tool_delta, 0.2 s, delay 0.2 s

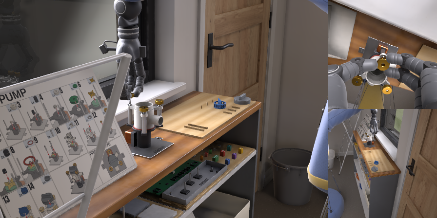R -99 417 1365, 0 100 0, 26 0 97, 14, tips 0 -20 159, 15 16 160, -15 16 160. Camera 1427, 0 32 95, 100 0 0

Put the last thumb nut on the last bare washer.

R499501504500500500486t500504498i500497499m500497499
